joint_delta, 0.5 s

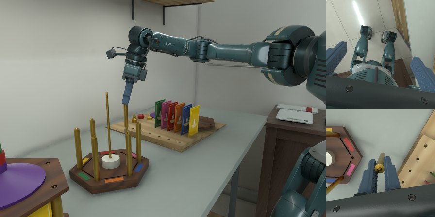R joints 94 76 -85 93 -99 88 44, 480 -483 168, 23 -13 -97, -46 -89 1, 13. L joints 153 11 -112 77 -29 101 -121, 351 26 451, 0 0 -100, 0 -100 0, 110. Torso joints 379. Base. Camera 750 254 345, -47 -84 -26, -87 49 1

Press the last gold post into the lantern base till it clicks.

R472385509477500471472487 B500500500
